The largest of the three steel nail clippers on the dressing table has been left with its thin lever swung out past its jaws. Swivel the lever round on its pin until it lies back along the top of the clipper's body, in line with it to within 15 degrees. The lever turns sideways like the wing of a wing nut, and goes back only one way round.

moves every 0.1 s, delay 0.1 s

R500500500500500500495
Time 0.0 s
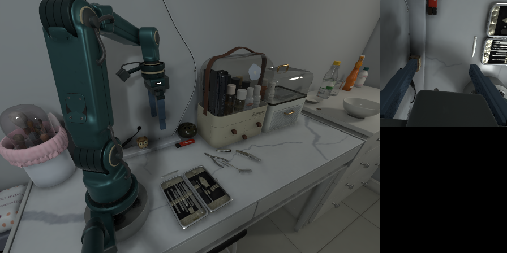C531 R475568371500600500546500411080

R505501497500496499500
R513503493500490498484
R526506488499480496500
R539510484499470494489
R549512484499463492500
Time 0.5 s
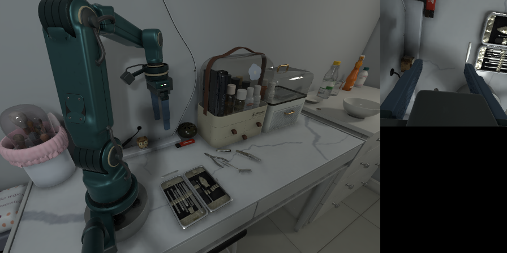C531 R481570368503600500561498421053

R555514486499460491490
R558515489498459490500
R559515493498458490489
R559516497498458490500
R559516501498457490489
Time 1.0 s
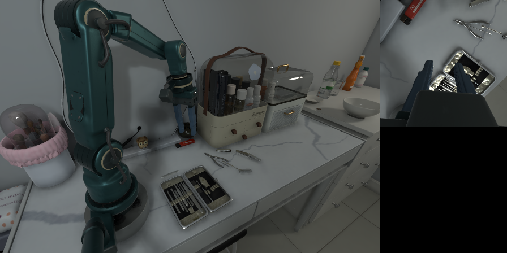C531 R504575364514599504593488465032

R559517504499458490500
R559518507499458490492
R558519510499458490500
R557520513499457489500
R555522515499457489500
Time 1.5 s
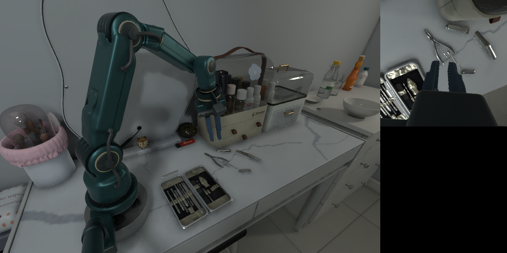C531 R526583367521597513595476521013

R554523517499458489500
R552526520499458490500
R549528522499458490500
R542529522499463491500
R534527521500471493500
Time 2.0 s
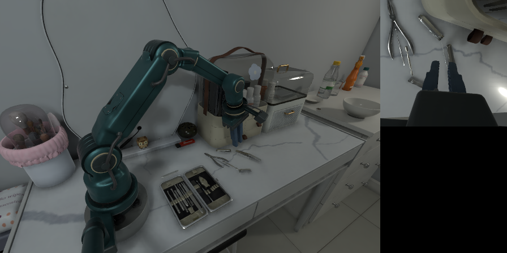C531 R546593375523594524565467568013

R524524518500481495500
R516520514500489497500
R510514509
hold
R502503503
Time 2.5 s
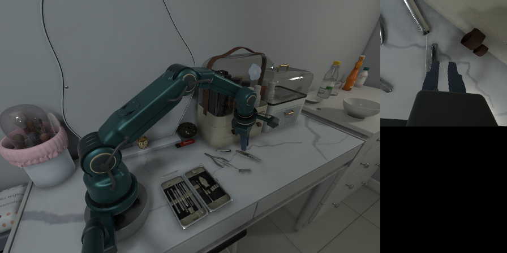C531 R553600380522593528551464579013

hold
hold
hold
R501505500
R502510500500501500500
R502512500
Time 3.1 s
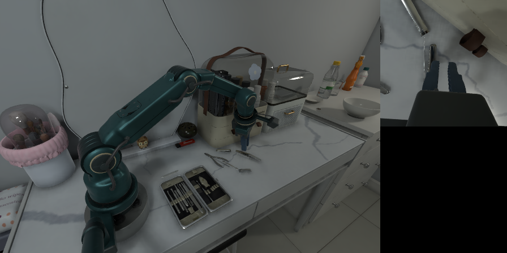C531 R553601380523593528551464578013

R502511500
R506507498
R511504494501500499500
R519503489502500499500
R525503484502500499500
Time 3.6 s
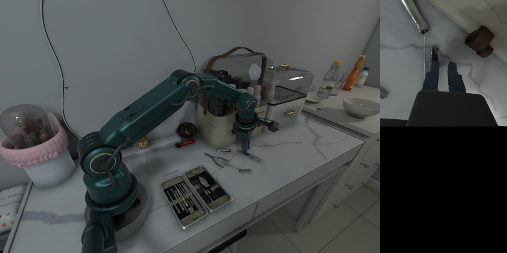C531 R555604379523593528551463578013

R529502481502500499500
R530502479502500498500
R528502475503500498500
R524502471
R516503467
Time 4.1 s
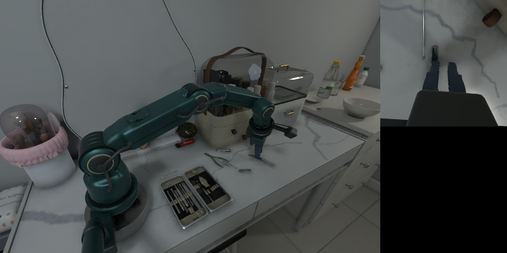C531 R566604372525591532550460576013

R509503465498500501500
R500504464494500504500
R493504463490500506500
R486505465487500509500
R480505467485500510500
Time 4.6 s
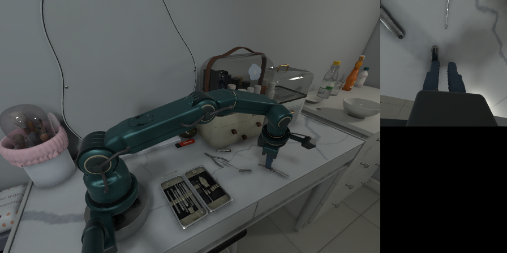C531 R569604359522594527551465578012

R475505470484501511500
R471505473484501511500
R468504477487501509500
R466504481490500507500
R468503484494500505500
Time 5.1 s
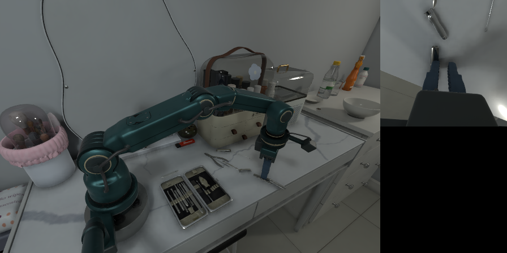C531 R559605348510599508555487583013

R472502488
R481500492
R489497496499500501500
R495493498498500502500
R500489498497501503511
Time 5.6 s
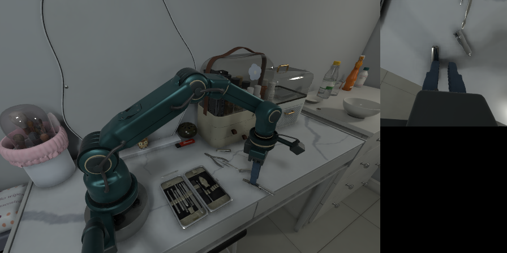C531 R551605344507600504555493583013

R506490490497505504500
R512493481498510504500
R516498475499514504500
R517501475499514504500
R512503482499511503500
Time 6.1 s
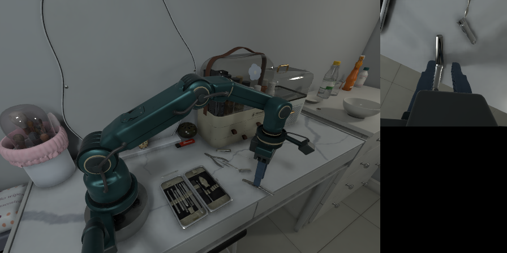C531 R554602339502600501564498577024

hold
R503501496
hold
hold
hold
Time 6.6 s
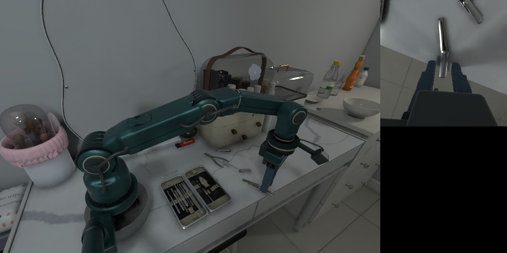C531 R557603335500600500569500572024

hold
R500505500500499500497
R500510500500498500494
R500512500
R500510500
hold
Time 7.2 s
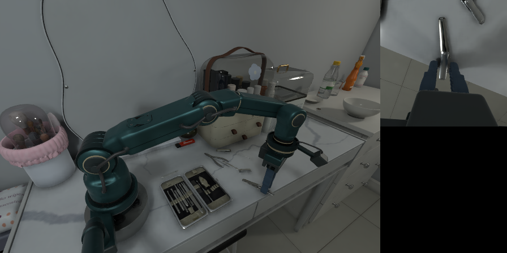C531 R557605335500600500568500573018

hold
hold
R500500500500500500482
hold
hold
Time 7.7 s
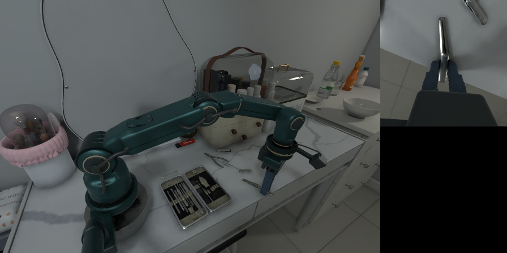C531 R557606335500600500568500573011

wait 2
R500499500
R500497500
R500494500
R500492500
R500493500
hold
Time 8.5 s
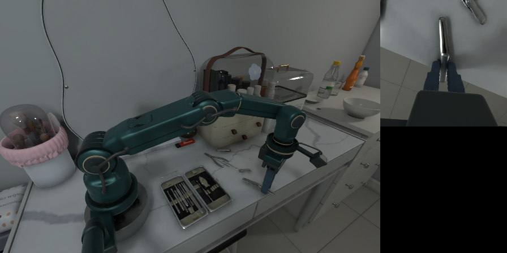C531 R557604335500600500568500573011

hold
hold
hold
R501498497500496500500
R502497493500492500500
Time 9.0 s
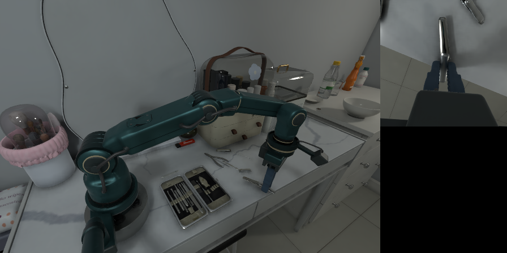C531 R557604335500600500567500574011

R503497488500487500500
R503498484500484500500
R502499482500482500500
R502499481500480500500
R502500481500480500500
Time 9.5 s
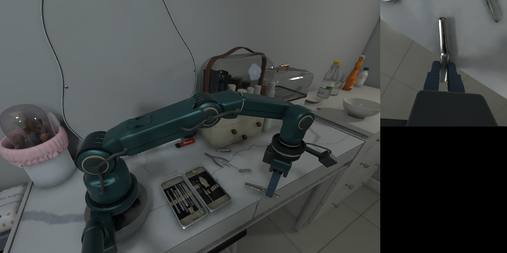C531 R558603329500600500550500586011

R503500481500480500500
R502502481500480500500
R502504482500480500500
R502506484500483500500
R501508488499486500500
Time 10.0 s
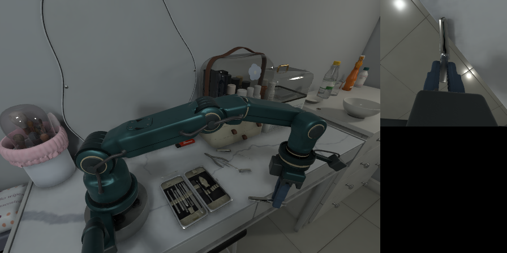C531 R559604322500600500525500597011

R501509492
R500509496
R500508499
R500507501
hold
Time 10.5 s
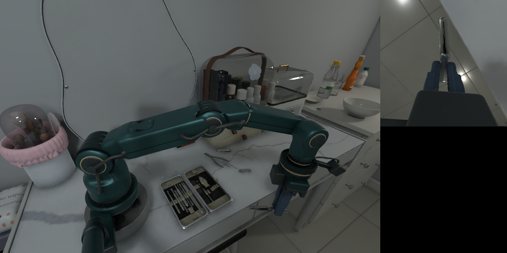C531 R559607320500600500518500598011

hold
hold
hold
R499500500501506500500
R499500500501512500500
R499500499500519500500
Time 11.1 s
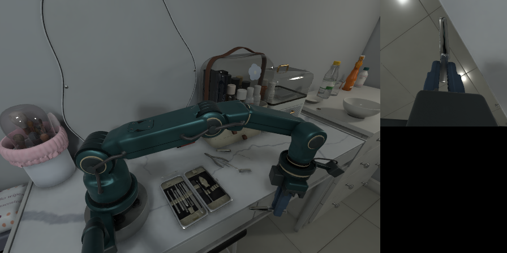C531 R559608320500600500521500598011

R499500498500522500500
R499500498500525500500
R498500499501527500500
R498501500501528500500
R498501501501528500500
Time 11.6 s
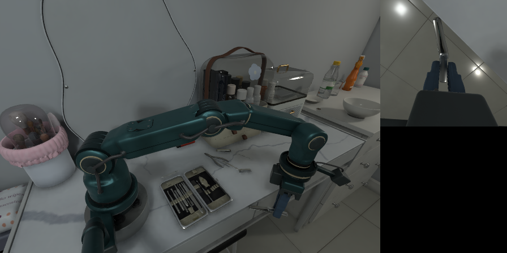C531 R559607319500600499548501587011

R497501501501528500500
R497500501501528500500
R497500500501528500500
R496500501501528501500
R496500501501529501500
